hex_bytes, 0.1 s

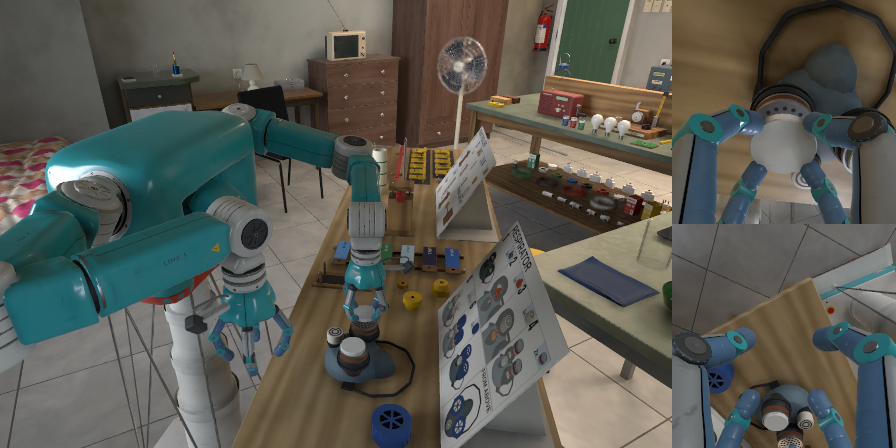R -135 480 543, -1 100 1, -11 -1 99, 58, tips 0 -36 123, 36 0 123, 0 36 123, -36 0 123. L 48 598 795, -1 100 -2, 70 0 -71, 42, tips 0 28 122, 28 0 122, 0 -28 123, -27 0 122. Base. Camera 707, -1 44 90, 100 2 0

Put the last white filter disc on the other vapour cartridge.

80080080080080080089A80080080080080080080080080080080080080080083A800800800C85800800800800800800800800800800800800800800800
